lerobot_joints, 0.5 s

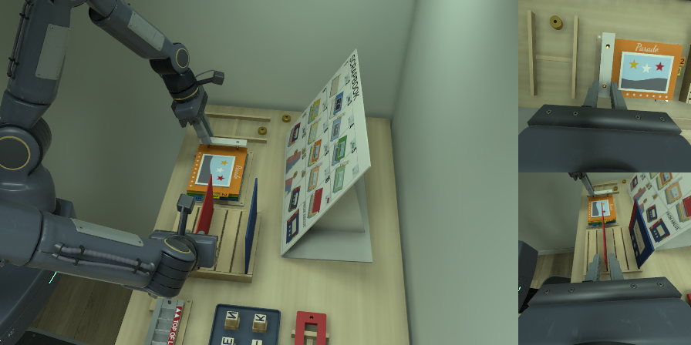R joints -21 49 0 89 48 50 68, 455 141 137, -16 80 -58, 98 19 -1, 15. L joints 23 15 -36 111 26 29 -68, 331 524 62, 34 6 -94, 19 -98 0, 21. Torso joints 465. Base. Camera 784 -551 966, -21 72 -66, 95 30 2
{"right_j1.pos": -21.5, "right_j2.pos": 48.5, "right_j3.pos": 0.4, "right_j4.pos": 89.3, "right_j5.pos": 48.1, "right_j6.pos": 49.9, "right_j7.pos": 68.2, "right_grip.pos": 14, "left_j1.pos": 23.3, "left_j2.pos": 14.6, "left_j3.pos": -35.8, "left_j4.pos": 111.2, "left_j5.pos": 26.4, "left_j6.pos": 28.6, "left_j7.pos": -68.4, "left_grip.pos": 19, "t1.pos": 464.6, "forward.pos": 0.0, "left.pos": 0.0, "turn_left.pos": 0.0}

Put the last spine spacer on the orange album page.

{"right_j1.pos": -22.9, "right_j2.pos": 52.4, "right_j3.pos": 1.9, "right_j4.pos": 88.4, "right_j5.pos": 49.8, "right_j6.pos": 46.2, "right_j7.pos": 67.2, "right_grip.pos": 14, "left_j1.pos": 25.5, "left_j2.pos": 16.6, "left_j3.pos": -33.9, "left_j4.pos": 111.4, "left_j5.pos": 28.9, "left_j6.pos": 26.7, "left_j7.pos": -71.0, "left_grip.pos": 0, "t1.pos": 464.6, "forward.pos": 0.0, "left.pos": 0.0, "turn_left.pos": 0.0}
